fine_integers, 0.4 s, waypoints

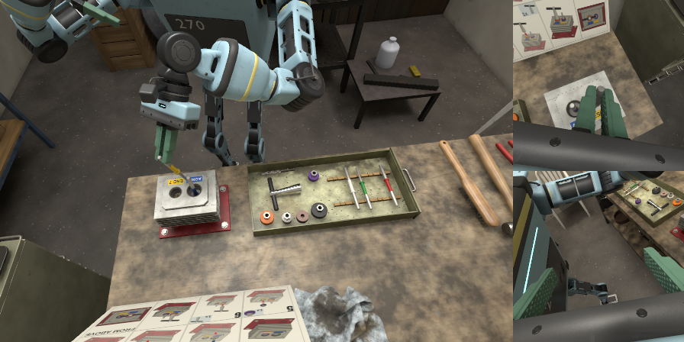R 312 -99 382, -11 82 -56, 99 2 -16, 110. L 626 96 244, 65 -12 -75, -25 -97 -5, 8. Base. Camera 913 393 720, -51 -17 -84, -24 97 -5
31226,-9902,38170,-16377,-15409,-7025,11000,62601,9589,24415,28770,-3906,10949,835,0,0,0

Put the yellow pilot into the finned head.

31217,-9886,38181,-16373,-15406,-7032,11000,63381,9295,24206,28587,-2685,11118,0,16,9,2
